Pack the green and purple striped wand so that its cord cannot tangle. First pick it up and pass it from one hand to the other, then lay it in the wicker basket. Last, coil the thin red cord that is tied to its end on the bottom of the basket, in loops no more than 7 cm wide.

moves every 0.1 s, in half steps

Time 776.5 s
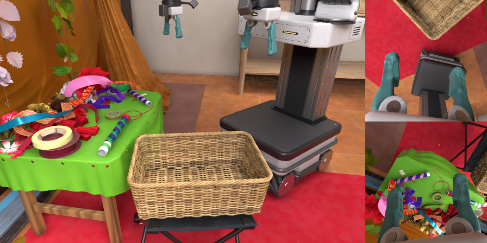C527 R493546504500600500557500418072e547451539 L548541415500600500443500582072e599452461

R499502497 L499502497
R499504497 L499506497
R499514497e500510504 L499514497e502508505
R501526498e502522505 L501526498e502520505
R501538498e502536505 L501540498e504534506
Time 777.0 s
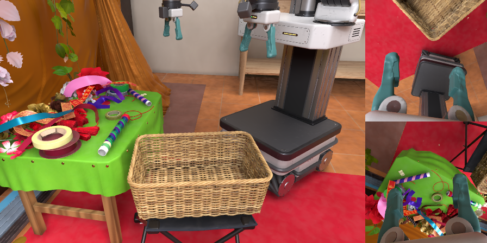C527 R493549504500600500557500418072e547453539 L548543415500600500443500582072e599455460

R499548497e501542503 L499550497e502542505
R499558497e497548501 L499560497e499546502
R499558497e497548501 L499558497e499546504
R500552500e499546504 L501552498e500544504
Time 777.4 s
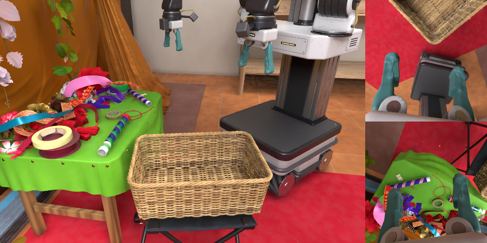C527 R493558504500600500557500418072e546462538 L548552415500600500443500582072e599464460

R500546500e500544504 L501548498e502542505
R501546498e500542504 L501548498e502542505
R499544497e501544503 L499546497e502542505
R499546497e501544503 L499546497e502542505
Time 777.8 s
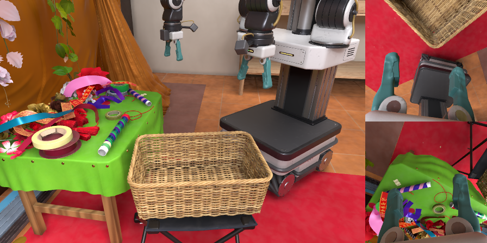C527 R493568504500600500557500418072e546471538 L549563415500600500443500582072e599473460

R499548497e501544503 L499548497e502542505
R501548498e499544504 L501550498e502542505
R501546498e500544504 L500546500e502542505
R498546499e500544504 L498546499e502542505
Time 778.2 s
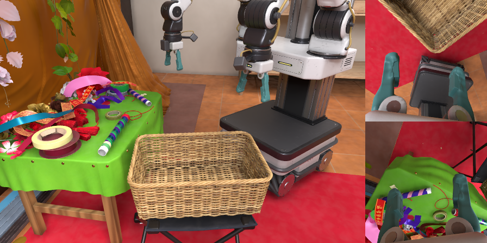C527 R493577504500600500557500418072e546480538 L549571415500600500443500582072e599482460

R499546497e501544503 L499546497e502542505
R499546497e501544503 L499548497e502542505
R501546498e500544504 L501548498e502542505
R500548500e500544504 L501548498e502542505
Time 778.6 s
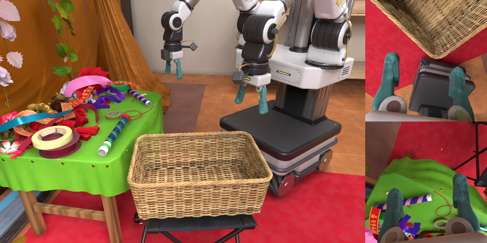C527 R493586504500600500557500418072e546489538 L548580415500600500443500582072e599491460

R500546500e502544505 L501546498e502542505
R501536498e506542507 L499538497e506540507
R499524497e506530507 L498526499e505530509
R499512497
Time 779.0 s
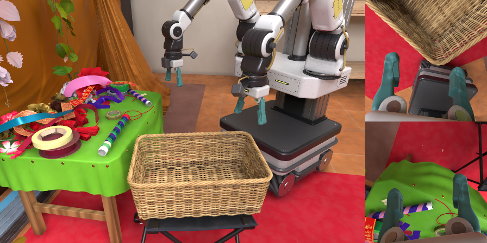C527 R493593504500600500557500418072e547497539 L548587415500600500443500582072e600499461

hold
hold
hold
L501504498
hold
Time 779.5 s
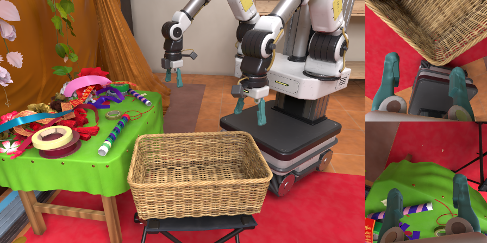C527 R493593504500600500557500418072e547498539 L548588415500600500443500582072e600499461

R497502497498502499488
R495500491496508499500
R489498485493516497500
R484496476487526495500
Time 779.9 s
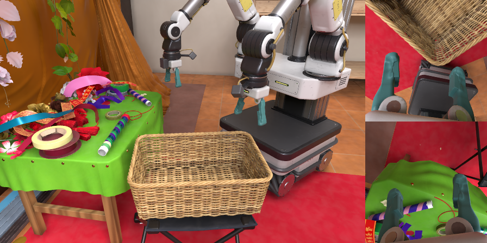C527 R492593503501600497553497415072e546498539 L549588415500600500443500582072e600499461

R477494467480536492500
R471492460475544492500
R468492457473548491500
R466490456471550491500
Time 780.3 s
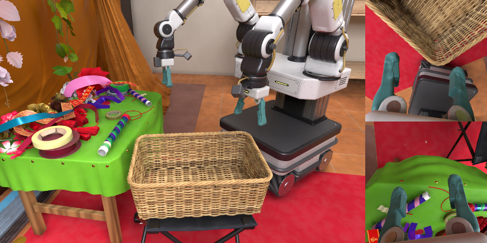C527 R486591495503598480524479405060e543500539 L549588415500600500443500582072e600499461

R466490456471550491500
R464490455471552491500
R466492456474550490492
R466494456476550486500
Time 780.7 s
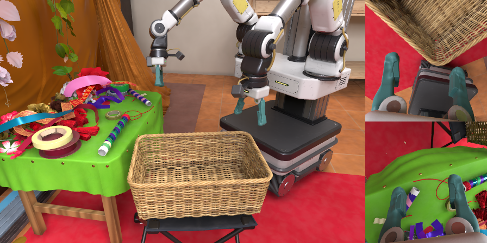C527 R479589487500592462489462408060e539502539 L549588415500600500443500582072e600499461

R465498458477550482500
R465500458480552481500
R465504458483552478500
R465506458484550476500
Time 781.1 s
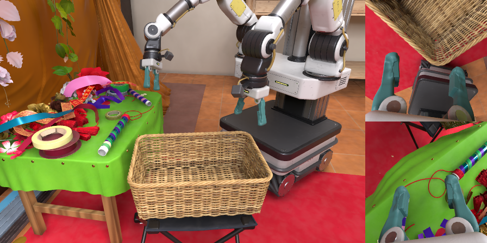C527 R473589479498587451454455423052e535507537 L549588415500600500443500582072e600499461

R465508458485550474500
R467508459485550474500
R467508459485550474500
R465508458485550474500
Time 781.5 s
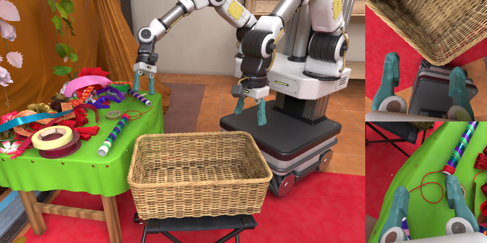C527 R466590471495582443425459448052e531513534 L549588415500600500443500582072e600499461

R465508458485550474500
R465508460485550474500
R465508460485550474500
R465508460485550474500
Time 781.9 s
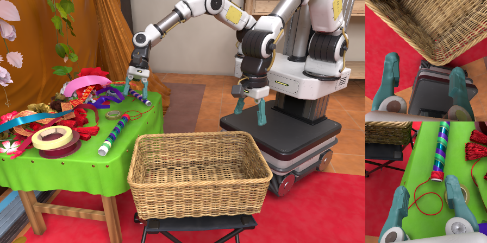C527 R459591464489577438406471480052e528520530 L549588415500600500443500582072e600499461

R468508461484548476500
R471508465487544480500
R477508471490534483500
R482506480492524488500
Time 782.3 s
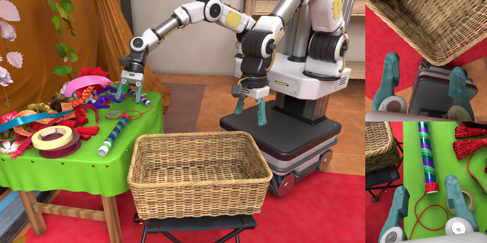C527 R454592458483574435402484508052e527525527 L549588415500600500443500582072e600499461

R489504489495514491500
R494502493
R497502497500502500500
R499502497
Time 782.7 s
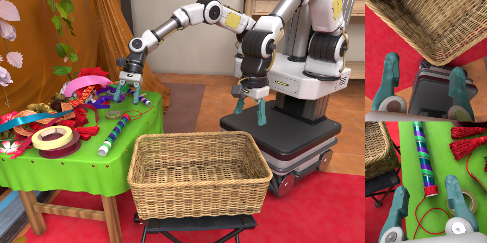C527 R453592457482573435402486512052e527527526 L549588415500600500443500582072e600499461

hold
R499502497500500500488
R498510495
R497520490
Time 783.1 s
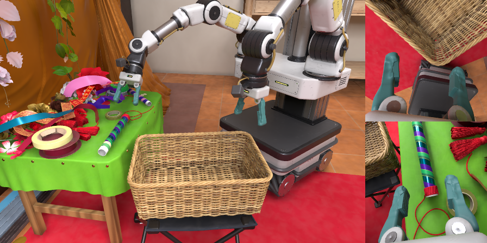C527 R453593456482573435402486512051e526527526 L549588415500600500443500582072e600499461

R493534484
R491544479
R490550477
R492548477
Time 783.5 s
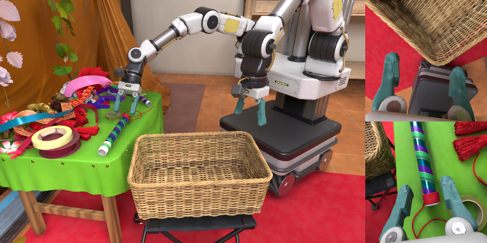C527 R452601453482573435402486512040e525535524 L549588415500600500443500582072e600499461

R492538482
R494530487
R496522490
R497514492
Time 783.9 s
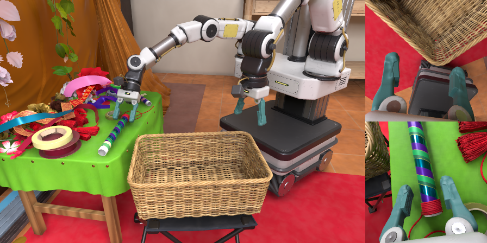C527 R451606450482573435402486512040e524543523 L549588415500600500443500582072e600499461

R497508497
hold
hold
R499502497502500501470
hold
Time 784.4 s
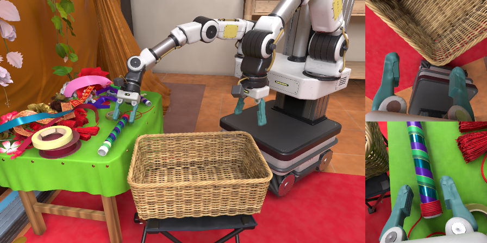C527 R451606450481573435402486512040e524544522 L549588415500600500443500582072e600499461

hold
hold
hold
hold
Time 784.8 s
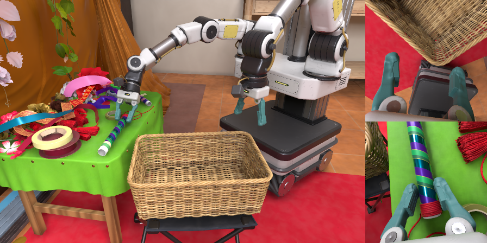C527 R451606450481574435402486512022e524544522 L549588415500600500443500582072e600499461

hold
hold
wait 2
R503494499499500497500 L493498501503500503478
R509482499496500494500 L487494506505500509500
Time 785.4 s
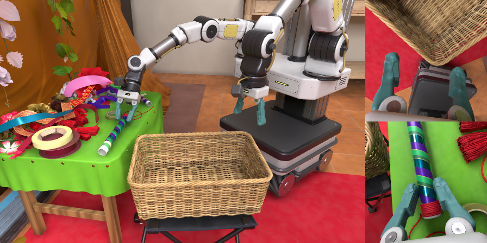C527 R451606450482573435402487512021e524543522 L548587416499600501443499582072e600499461

R517460500493502491500 L478484511510500519500
R525444502488502487500 L470478516513498527500
R534432501484504481500 L461470521518498535500
R540430501480504475500 L455466525521498539500
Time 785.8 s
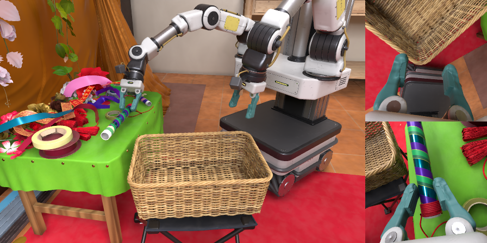C527 R457594451487569429401498516021e525532525 L542582419480598510444480580050e603497461

R549434502474506468500 L451460525522498541500
R553440502469506464500 L450460527522498541500
R553448502467506459500 L450460527523500544500
R553450502467504459500e495466550 L452460528523500544500
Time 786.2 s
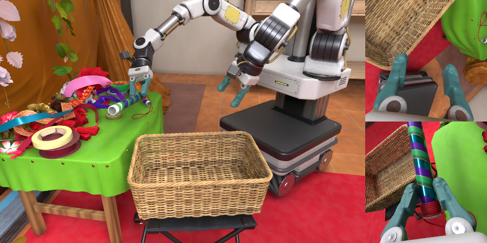C527 R467583452499555417405525518021e526521532 L532574425454586523452454575050e608496459

R553452502467506459500e490470561 L453460526523498544500
R555450503465506458500e487476570 L453458526523498544500
R554450505465506458500e486482572 L453458526521498543500
R554450505465506458500e485490574 L453458526521498543500
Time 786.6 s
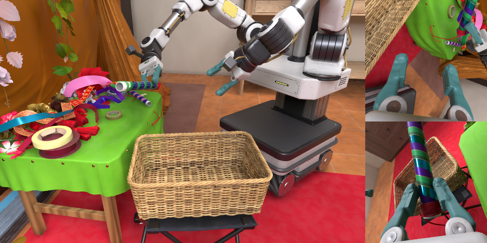C527 R477573453507534406416553513021e524516544 L523565431432565533468433566050e611496457

R552450504465506460500e485498574 L453458526521498543500e521508474
R552450504465506460500e484506578 L453458526523498544500e527516461
R552450506465506458500e481516579 L453458524523498544500e528522453
R552450506465506458500e482524577 L453456524524500542500e525530448
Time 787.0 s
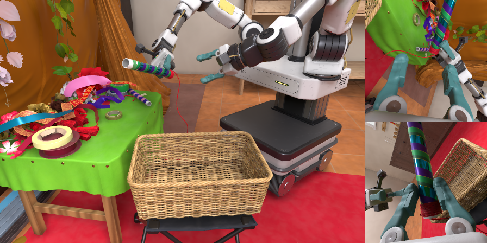C527 R488563454508510401435576502021e522517558 L514557436417539540488417555050e615499451

R552450506465506460500e486526568 L455458525524500542500e526540441
R550450505466506461500e487532564 L455456525523498544500e525550437
R545454507469506464500e485538559 L461460521520498541500e516550444
R538462507472506467500e488536547 L467464517516498535500e511550451
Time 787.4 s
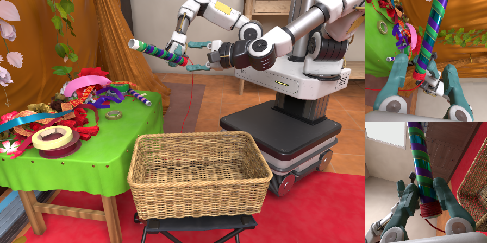C527 R497553455503487401455589487021e519523570 L506549441410510543511410543050e619508439

R526474504479504477500e492526529 L476474512514498525500e506542464
R520484499487502484500 L484484507510498517500e507534473
R509492499492500493500 L491492501505500509500
L496498499
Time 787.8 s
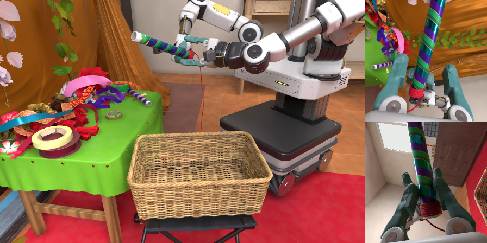C527 R501550456500478402464591480021e518526573 L503545443410498543520410538050e620514433

hold
hold
hold
hold
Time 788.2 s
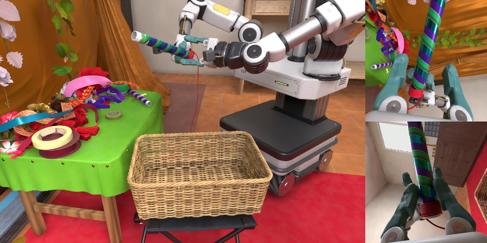C527 R501550456500478402464591480021e518526573 L503545443410498543520410538050e620514433

hold
R500504496 L499506497
hold
R500504496
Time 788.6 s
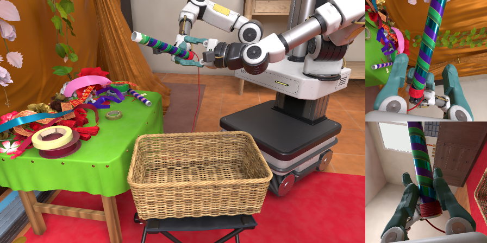C527 R501550456500478402464591480021e517527573 L503546443410498543520410538050e620515433

hold
hold
hold
hold
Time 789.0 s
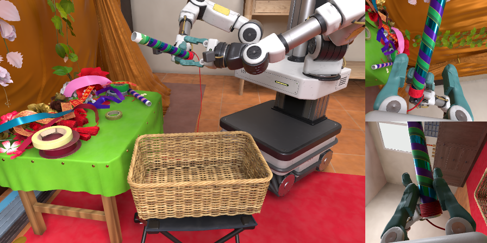C527 R501550456500478402464591480021e517527573 L503546443410498543520410538050e620515433

hold
hold
hold
hold
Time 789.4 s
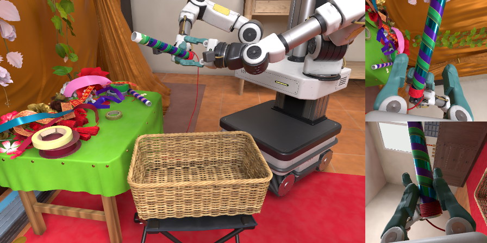C527 R501550456500478402464591480021e517527573 L503546443410498543520410538050e620515433

hold
hold
hold
hold
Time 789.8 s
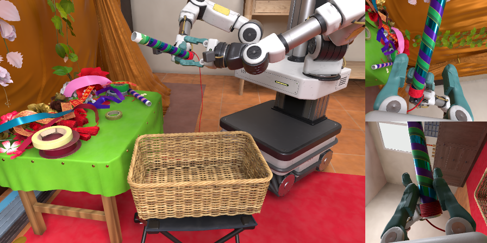C527 R501550456500478402464591480021e517527573 L503546443410498543520410538050e620515433

hold
hold
hold
hold
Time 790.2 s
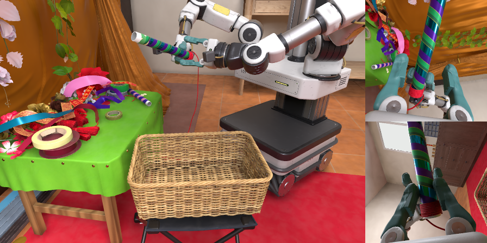C527 R501550456500478402464591480021e517527573 L503546443410498543520410538050e620515433

hold
hold
hold
hold
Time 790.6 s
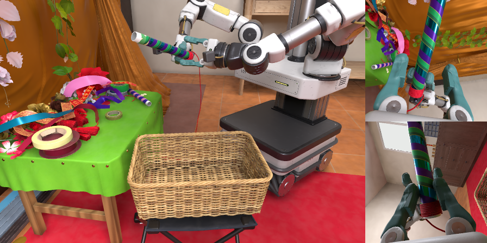C527 R501550456500478402464591480021e517527573 L503546443410498543520410538050e620515433

hold
hold
hold
hold
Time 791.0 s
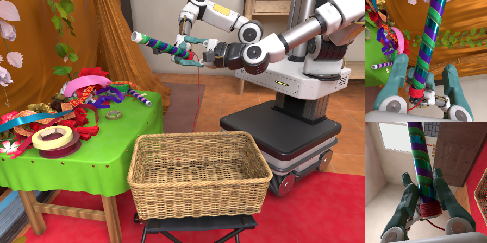C527 R501550456500478402464591480021e517527573 L503546443410498543520410538050e620515433

hold
hold
hold
hold
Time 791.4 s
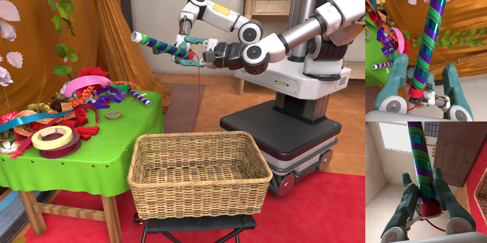C527 R501550456500478402464591480021e517527573 L503546443410498543520410538050e620515433

hold
hold
hold
hold
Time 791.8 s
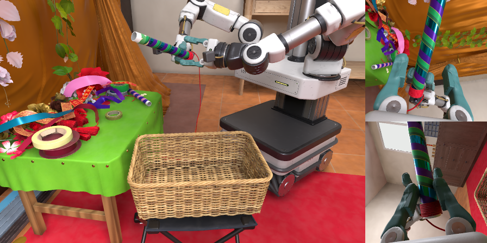C527 R501550456500478402464591480021e517527573 L503546443410498543520410538050e620515433

hold
hold
hold
hold
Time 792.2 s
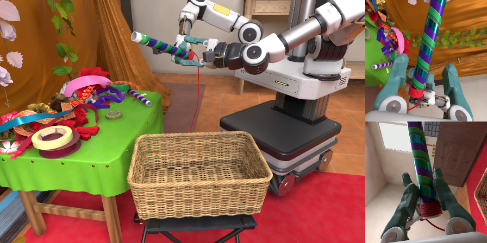C527 R501550456500478402464591480021e517527573 L503546443410498543520410538050e620515433

hold
hold
hold
hold
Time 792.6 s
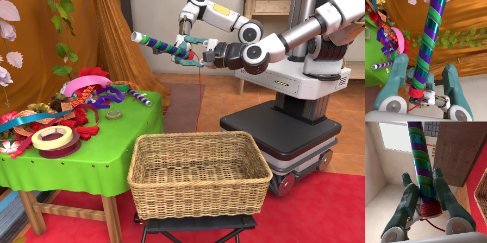C527 R501550456500478402464591480021e517527573 L503546443410498543520410538050e620515433

hold
hold
hold
hold
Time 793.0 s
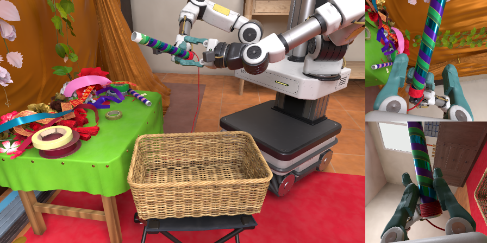C527 R501550456500478402464591480021e517527573 L503546443410498543520410538050e620515433

hold
hold
hold
hold
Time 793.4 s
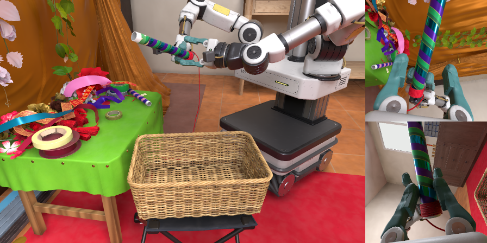C527 R501550456500478402464591480021e517527573 L503546443410498543520410538050e620515433

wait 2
L491502501
L481502505500498500500
L465502512500496500500
L454502518499496502500
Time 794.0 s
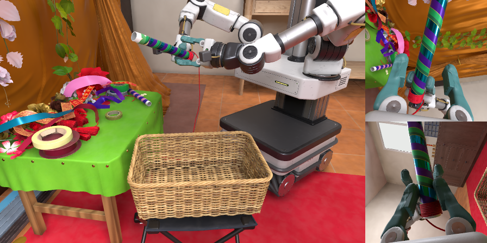C527 R501550456500478402464591480021e517527573 L499546444409498542519410538050e617516433

L454502518499496502500
L460502514
L473500508
L483500504
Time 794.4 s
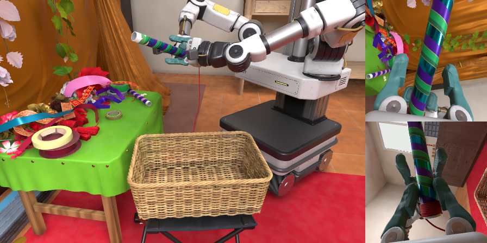C527 R501550456500478402464591480021e517527573 L492546447409498541520410539050e611519433

L493502501
hold
hold
L499502497500498500460
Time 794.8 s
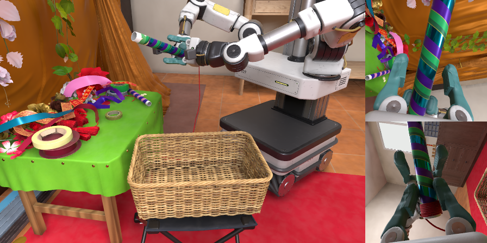C527 R501550456500478402464591480021e517527573 L491546448409498540520410539050e611519433

hold
hold
hold
hold
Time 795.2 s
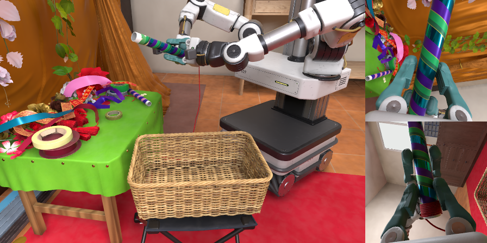C527 R501550456500478402464591480021e517527573 L491546448408498540519410539026e611519432

hold
hold
hold
hold
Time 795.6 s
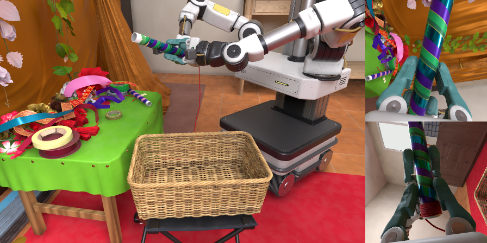C527 R501551456500478402464591480021e517527573 L491546448408498540519410539023e611519432

hold
hold
hold
hold
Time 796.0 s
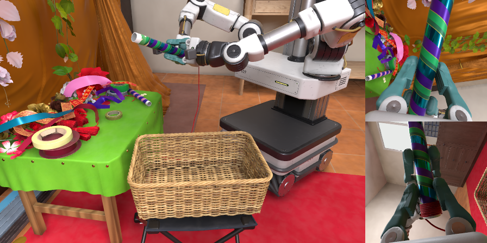C527 R501551456500478402464591480021e517527573 L491546448408498540519410539023e611519432

hold
hold
hold
hold
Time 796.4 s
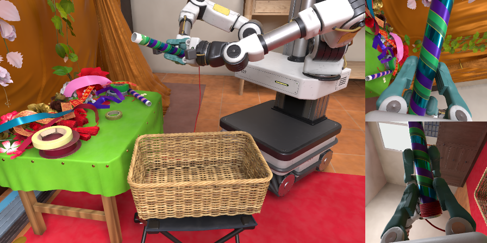C527 R501551456500478402464591480021e517527573 L491546448408498540519410539023e611519432

hold
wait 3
R501502498500500500529
hold
hold
